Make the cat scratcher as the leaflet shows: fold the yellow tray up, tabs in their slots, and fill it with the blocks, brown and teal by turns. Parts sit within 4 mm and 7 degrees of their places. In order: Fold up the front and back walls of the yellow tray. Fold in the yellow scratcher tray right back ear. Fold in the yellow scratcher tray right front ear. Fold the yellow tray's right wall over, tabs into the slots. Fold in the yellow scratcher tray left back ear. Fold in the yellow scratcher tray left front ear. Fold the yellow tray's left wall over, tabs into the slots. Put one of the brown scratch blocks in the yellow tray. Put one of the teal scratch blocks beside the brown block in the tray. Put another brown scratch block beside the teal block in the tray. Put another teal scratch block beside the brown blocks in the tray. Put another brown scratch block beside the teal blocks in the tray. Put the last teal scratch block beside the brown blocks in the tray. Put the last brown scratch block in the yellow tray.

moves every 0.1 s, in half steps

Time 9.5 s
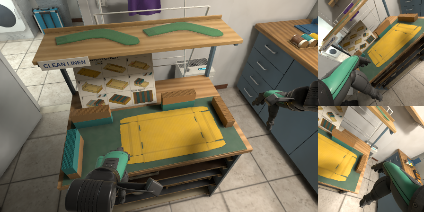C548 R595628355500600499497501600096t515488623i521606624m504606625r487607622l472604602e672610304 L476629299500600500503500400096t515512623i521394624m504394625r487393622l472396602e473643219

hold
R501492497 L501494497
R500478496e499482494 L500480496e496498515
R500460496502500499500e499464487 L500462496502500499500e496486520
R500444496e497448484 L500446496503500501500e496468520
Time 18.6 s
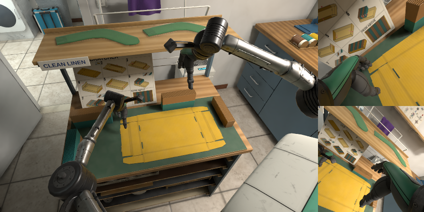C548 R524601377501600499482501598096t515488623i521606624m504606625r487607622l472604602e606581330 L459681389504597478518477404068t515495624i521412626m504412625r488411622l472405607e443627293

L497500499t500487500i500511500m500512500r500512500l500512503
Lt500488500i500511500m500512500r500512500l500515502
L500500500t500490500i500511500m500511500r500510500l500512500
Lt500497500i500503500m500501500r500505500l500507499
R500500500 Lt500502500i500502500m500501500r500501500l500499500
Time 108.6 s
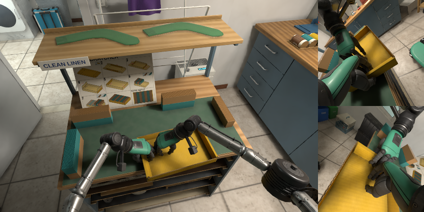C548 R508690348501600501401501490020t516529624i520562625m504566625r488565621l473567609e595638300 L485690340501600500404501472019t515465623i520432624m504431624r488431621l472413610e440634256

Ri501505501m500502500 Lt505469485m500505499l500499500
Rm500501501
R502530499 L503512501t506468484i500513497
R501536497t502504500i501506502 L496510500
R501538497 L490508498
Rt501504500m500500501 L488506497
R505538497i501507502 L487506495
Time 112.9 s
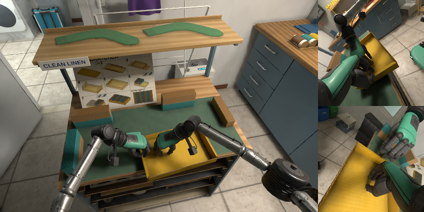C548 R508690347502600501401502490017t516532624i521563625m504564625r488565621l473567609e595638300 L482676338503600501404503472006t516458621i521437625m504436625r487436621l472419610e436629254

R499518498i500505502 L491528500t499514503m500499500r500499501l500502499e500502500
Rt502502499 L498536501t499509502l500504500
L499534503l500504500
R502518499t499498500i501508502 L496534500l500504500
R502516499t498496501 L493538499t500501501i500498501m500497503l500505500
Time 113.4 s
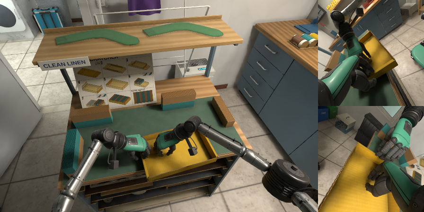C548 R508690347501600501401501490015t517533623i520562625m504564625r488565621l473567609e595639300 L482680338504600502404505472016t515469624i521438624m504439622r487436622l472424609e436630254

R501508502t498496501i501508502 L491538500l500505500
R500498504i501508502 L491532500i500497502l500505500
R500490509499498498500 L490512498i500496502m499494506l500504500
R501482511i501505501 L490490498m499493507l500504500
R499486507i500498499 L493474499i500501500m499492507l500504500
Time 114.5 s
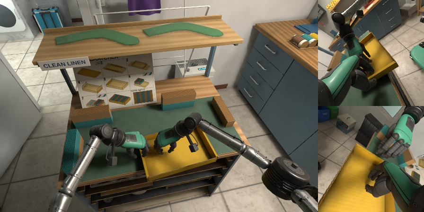C548 R508687348502600500401502489020t516530624i521565625m504564625r488565621l473567609e595637301 L481675338503600501404503472020t515471625i521436625m504435626r487436622l472433609e436628254

L500500500
hold
L501498497
L503498497
hold
L500500500
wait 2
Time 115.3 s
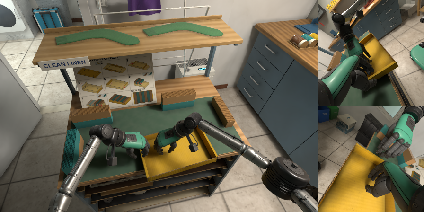C548 R508687348502600500401502489020t516529624i521565625m504564625r488565621l473567609e595637301 L481674338503600501404503472020t515471625i521436625m504436625r487436622l472433609e436628253

R524502500500522515500t499493500i500506500m500506500r500506500l500506500e564518495 L500480500t500505500i500495500m500495500r500494500l500495500
R544504500500546529500t499488500i500511500m500512500r500511500l500512500e616536484 L494460496t500511500i500489500m500489500r500490500l500489500
R535504504500568524500t500484500i500516500m500515500r500514500l500513500 L457446483508504498500t500515500i500485500m500486500r500489500l500485500
R498498514501578511500t500484500i500516500m500516500r500516500l500516500 L414446467515508495500t500517500i500483500m500484500r500488500l500483500e460478448
R468496526500574504500 L381450456521512493500m500488500r500487500
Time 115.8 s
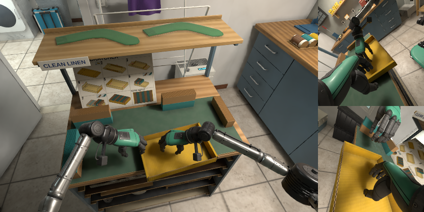C548 R513688350489599503405488530053t515513624i521581625m504581625r487580622l473583610e612642298 L474665336504600506403505475050t515486625i521420626m504421626r487423622l472416610e431625248

R459498535501560502500 L373458455521512493500l501495499
R468500541500536500500 L379468457519514493500
R479500545r500501500 L389474461520512495500
R485498549 L404482465518510496500
R483500550l499501500 L420490471514508496500
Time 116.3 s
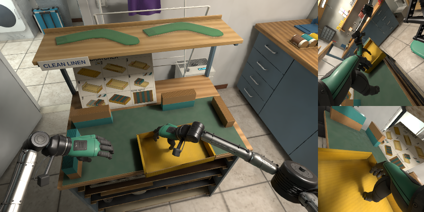C548 R506687360490599506418488555064t515507624i521586625m504586625r487587622l473589609e603641300 L444657326511597523402515487063t515493625i521414625m504414625r487414622l473411609e424622234

R485498553l499500500 L452496482
R489496552 L480500494502502499500
R498482523
R505464491502504499500l500501500
R502440477502520499500 L504498500
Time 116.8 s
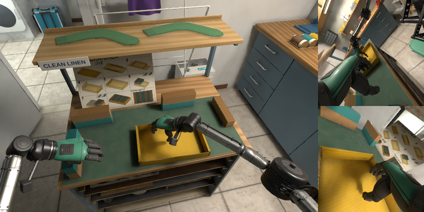C548 R504684368490599507418488556064t515507624i521586625m504586625r487587622l472589609e596637301 L438657324513596525402516490064t515493625i521414625m504414625r487414622l473411609e424622233

R502428481500536500500
R534434506498542501500e533474509
R577450533498540501500e553476509
R606462548497538499500 Le498492496
R611466550497538499500
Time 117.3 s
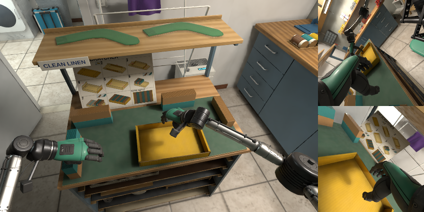C548 R516670371493599509440489579064t515507624i521586625m504586625r487587622l472589609e607632302 L438657324513596525402516489064t515493625i521414625m504414625r487414622l473411609e424622233

R611468550497538499500
R609472549497538499500
R609474551497538497500
R609478549497538497500
R600482544497534499500e530482497
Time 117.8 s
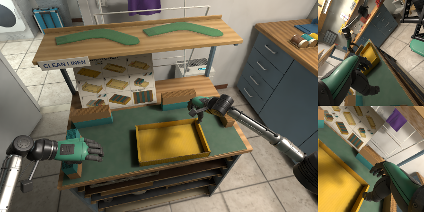C548 R544663384497600508470491595064t515507624i521586625m504586625r487587622l472589609e618629301 L438657324513596525402516489064t515493625i521414625m504414625r487414622l473411609e423621232

R586488539497530499500e523482498
R573492534499526498500
R564496528499522498500
R536496516499512498500
R514498507
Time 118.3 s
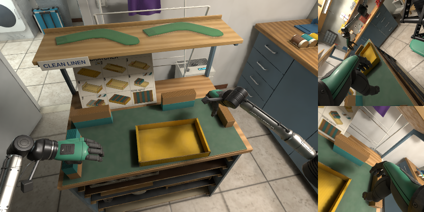C548 R562661392499600507490493599064t515507624i521586625m504586625r487587622l472589609e622626301 L438657324513596525402516489064t515493625i521414625m504414625r487414622l473411609e424621232

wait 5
R499498498
hold
hold
hold
hold
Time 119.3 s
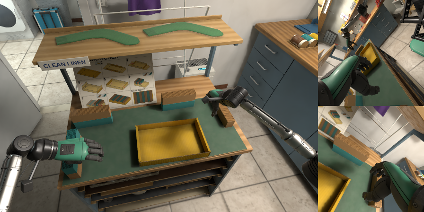C548 R562661392500600507490493599064t515507624i521586625m504586625r487587622l472589609e622626301 L438657324513596525402516489064t515493625i521414625m504414625r487414622l473411609e424621232

B504501502
B510503504
B518505508
B525507511
B531508513
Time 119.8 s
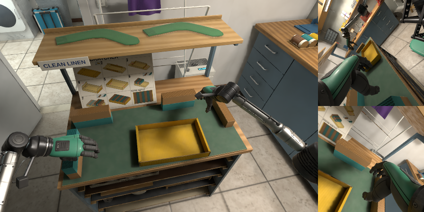C548 R554660399499600507488493599064t515507624i521586625m504586625r487587622l472589609e618626308 L432656328512596526402516487064t515493625i521414625m504414625r487413622l473411609e420621236

B535510514
B537510516
B537511517
B536510516
B533509514
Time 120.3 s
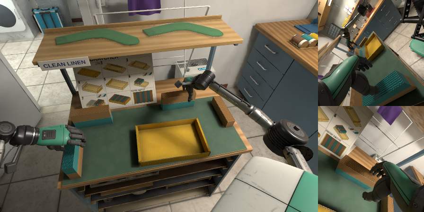C548 R535661416499600507482493598064t515507624i521586625m504586625r487587622l472589609e603626329 L416657339511596526403516482064t515493625i521414625m504414625r487413622l473411609e410621245

B528508512
B522506510
B515504506
B507502503
hold
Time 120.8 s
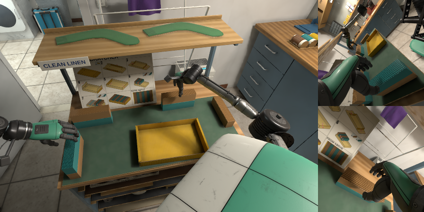C548 R525661424499600507480493598064t515507624i521586625m504586625r487587622l472589609e595626340 L409657344510596526404516479064t515493625i521414625m504414625r487413622l473411609e405621251

hold
hold
hold
hold
R500524504t500505500i500495500m500496500r500496500l500497500
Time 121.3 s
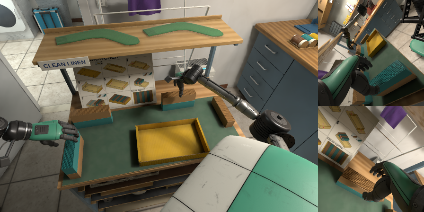C548 R526661423499600507480493598063t515508624i521586625m504586625r487587622l472589609e595626339 L409657344510596526404516479064t515493625i521414625m504414625r487413622l473411609e405621250

R502544504m500495500r500495500l500497500
R503548501t500505500i500494500m500495500r500495500l500498500
R503532501t500504500i500495500m500495500r500495500l499501499
R500518500t500504500i500495500m500495500r500495500l499503498
R500508500t500504500i500495500m500495500r500495500l499503498
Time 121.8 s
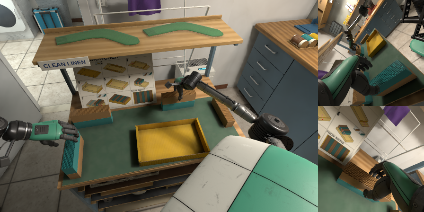C548 R526670424499600507480493598047t515515624i521577625m504578625r488578622l473582611e595630339 L410657343510596526403516479064t515493625i521414625m504414625r487413622l473411609e405621251

Rt500504500i500495500m500495500r500495500l499508498
R500500500t500504500i500495500m500496500r500495500
Rt500504500i500495500m500496500r500495500
Rt500501500i500495500m500496500r500495500
Rt500499500i500501500m500496500r500498500
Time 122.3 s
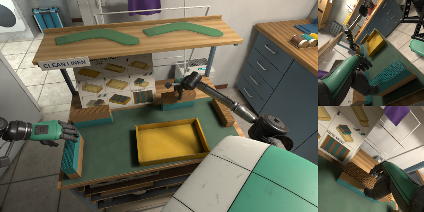C548 R526670424499600507480493598040t515517625i521571625m504572625r487571622l472590609e595630338 L410657343510596526404516479064t515493625i521414625m504414625r487413622l473411609e405621251

R500496500t500505499i500499500m499500500
R499480498t501512498i500497499r500499500
R501462493500496500500t501517497i499493498m500499499
R507462468497478495500i499492499m500497499r500498499
R516478440494456487500i500491499m501496499r500497499
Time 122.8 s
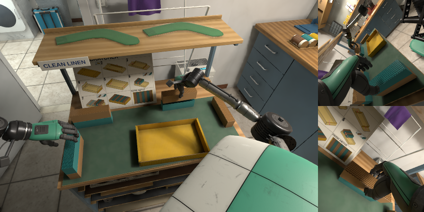C548 R527664420501600506470495595037t516520624i521572626m504572625r487572622l472590609e597628338 L409657343510596526404516479064t515493625i521414625m504414625r487413622l473411609e405621251

R523492412493434481500t500513498
R526496395493420479500i500491498r500498500e579492475
R525498392491418480500m500496499e570490474
R524500399491424480500e554488479
R522502404491428480500
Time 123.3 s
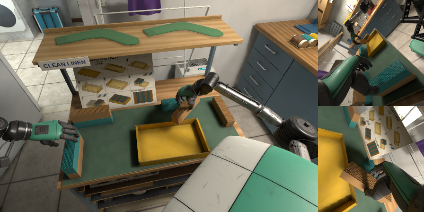C548 R533664395515599505419509558037t515519624i521571625m504572625r487571622l472590609e614627333 L410657343510596526404516479064t515493625i521414625m504414625r487413622l473411609e405621251

R523502406491430480500
R523500406492430482500
R523504406492430482500
R522508404491430480500
R521512411492434482500
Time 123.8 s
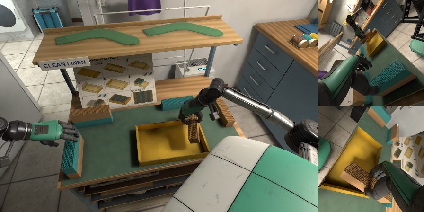C548 R539664372526596511403526501037t515519624i521571625m504572625r487571622l472590609e621626329 L410656343510596527404516479064t515493625i521414625m504414625r487413622l473411609e405621251

R513508441492456488500
R506504475
hold
Rt499515497m500497499r501497499
hold
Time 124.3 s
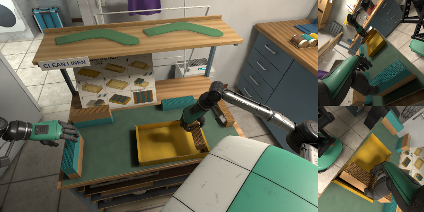C548 R540665367528595512405529488037t515519624i521571625m504572625r488571622l472590609e622626328 L410657343510596526404516479064t515493625i521414625m504414625r487413622l473411609e405621251

R501504502500498500500
R503514503499494503500
R504522505499494503500r500498500
R503528501
R501524497
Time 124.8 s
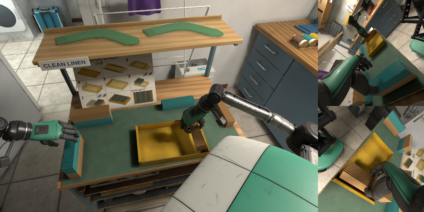C548 R541670367526596513405528484037t514519624i521571625m504572625r488572622l472590609e623627327 L410657343510596526403516479064t515493625i521414625m504414625r487413622l473411609e405621251

R502514490
R501510493496500500500
R500518500488500499500
R499530507486500498500e483504510
R500538509490500498500
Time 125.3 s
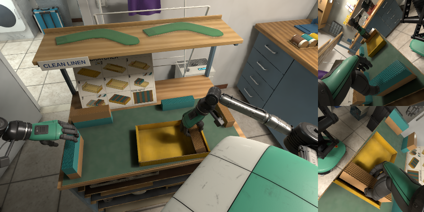C548 R541676367527596506406528482037t514519624i521571625m504572625r488572622l472590609e621629328 L410656343510596527404516479064t515493625i521414625m504414625r487413622l473411609e405621250

R503534507
R508526503
R509514500500500500500
R504508500
R498506501
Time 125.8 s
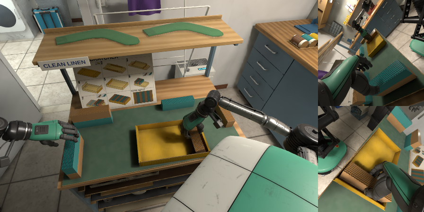C548 R542681367527596505406528482037t514519624i521571625m504572625r488572622l472590609e621630327 L410657343510596527403516479064t515493625i521414625m504414625r487413622l473411609e405621251

hold
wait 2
R499498498t500507499i500496499m500498500r500499500
R497496499t501500500i500499500m500499500r500499500
R497494499t500499500i500501500m500501500r500501500l500501500
R497492499t500499500i500502500m500502500r500502500l500502499
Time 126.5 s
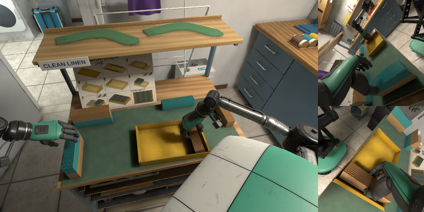C548 R541680367527596505406528482040t515517624i521572625m504572625r488572622l472590609e621630328 L410657343510596526404516479064t515493625i521414625m504414625r487413622l473411609e405621251

R497488499t500499500i500502500m500503500r500503500l500503499
R497482499t500498500i500503500m500503500r500503500l500504499
R497468503500502500500t500492500i500509500m500509500r500510500l500507497
R496456515501510502500t500490500i500512500m500511500r500512500l500508497
R488462550506538508500t500493500m500509500
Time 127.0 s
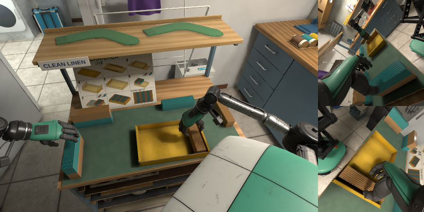C548 R540674368527596505405527485057t515510624i521582626m504582625r488582622l473595607e620628329 L410657343510596526403516479064t515493625i521414625m504414625r487413622l473411609e405621251

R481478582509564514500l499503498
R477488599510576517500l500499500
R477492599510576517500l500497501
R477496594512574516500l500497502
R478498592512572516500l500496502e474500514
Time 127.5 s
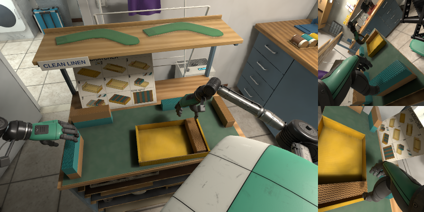C548 R535671391516599499411515544064t515507624i521586625m504586625r488586622l472596606e616629331 L410657343510596526403516479064t515493625i521414625m504414625r487413622l473411609e405621251

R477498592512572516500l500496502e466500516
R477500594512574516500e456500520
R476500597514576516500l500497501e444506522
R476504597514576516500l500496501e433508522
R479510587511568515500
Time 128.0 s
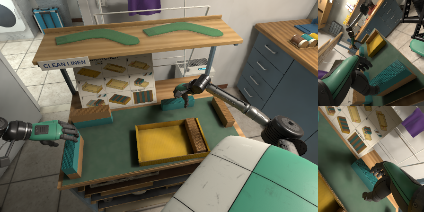C548 R529671415503600502455499589064t515507624i521586625m504586625r488587622l473590609e603630336 L410657343510596526403516479064t515493625i521414625m504414625r487413622l473411609e405621250

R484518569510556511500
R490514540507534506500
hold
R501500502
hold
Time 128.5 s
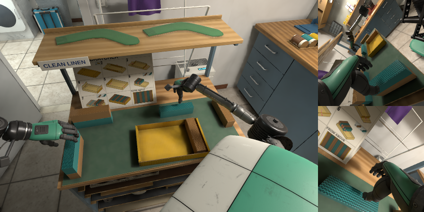C548 R526674424499600506480494598064t515507624i521586625m504586625r488587622l472589609e594631338 L409657343510596526404516479064t515493625i521414625m504414625r487413622l473411609e405621251

hold
R491488467
R484482432
R483504426501500502500
R488534446
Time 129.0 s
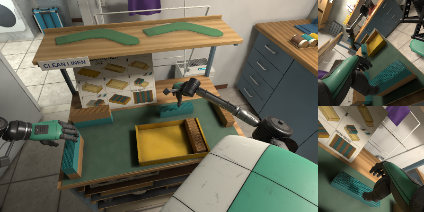C548 R524672414499600507480492598064t515507624i521586625m504586625r488587622l472589609e599632337 L409657343510596526404516479064t515493625i521414625m504414625r487413622l473411609e405621251

R494534472
R498516490
hold
hold
hold
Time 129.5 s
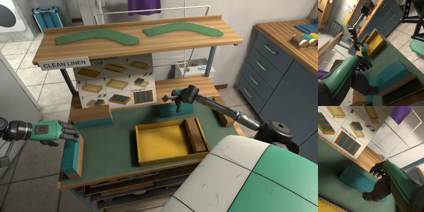C548 R523677411498600507480493598064t515507624i521586625m504586625r488587622l472589609e601635336 L409657343510596526404516479064t515493625i521414625m504414625r487413622l473411609e405621251

hold
R500510500t500502500i500497500m500497500r500498499l500496500
R500522500t500505500i500495500m500495500r500496499l500494500
R500528500m500495500r500495500l500494500e500504500
R500524500t500504500i500495500m500495500r500495500l500494500
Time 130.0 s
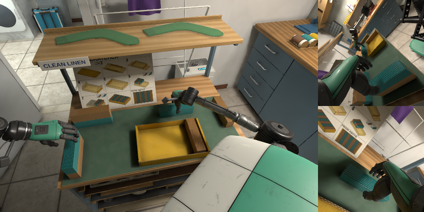C548 R523681411498600507480493598056t515511624i521582625m504582625r488583621l473583609e601635335 L410657343510596526404516479064t515493625i521414625m504414625r487413622l473411609e405621251

R501514502t500504500i500495500m500495500r500495500l500494500
R500508500t500504500i500495500m500495500r500495500l500494500
R500502500t500504500i500495500m500495500r500495500l500494500
Rt500504500i500495500m500495500r500495500l500494500
Rt500504500i500495500m500495500r500495500l500495500
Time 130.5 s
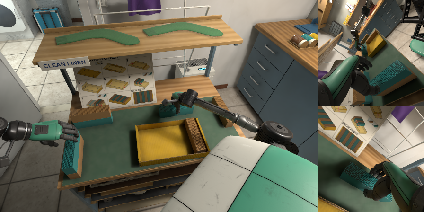C548 R523683411498600507480493598043t515516624i521574625m504574625r488575621l473573609e600636335 L410657343510596527403516479064t515493625i521414625m504414625r487413622l473411609e405621251

Rt500505500i500495500m500495500r500495500l500495500
Rt501500500i500494500m500498500r500495500l500495500
R500496500t500504499i500498499r500495500l500498500
R501474497t500511498i500497499m500499499r500499500
R501448497t501518497i500495499m500497499r500499500
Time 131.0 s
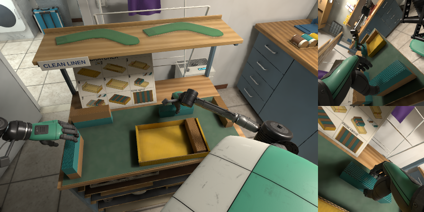C548 R523681411498600507480493598039t515517624i521571625m504571625r488570622l473568609e601635335 L410657343510596526404516479064t515493625i521414625m504414625r487413622l473411609e405621251

R501432488501490497500t500516497i499494499
R503434474498478492500t500515497i499491498m500495498l500499500
R507448453496454486500m500495499r500497499
R510464431492434482500
R511474418491420480500e550474488
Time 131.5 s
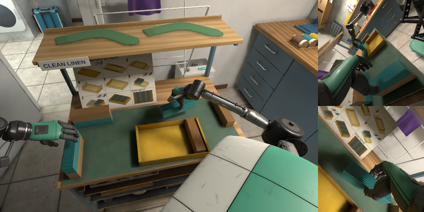C548 R524668402505600505453498588037t516519624i521571625m504571625r487570622l473567609e607630335 L409657343510596526404516479064t515493625i521414625m504414625r487413622l473411609e405621251

R512476411492416477500
R512480411492420477500
R509480414491424480500
R510480416490422478500t499515498
R511480414490420478500
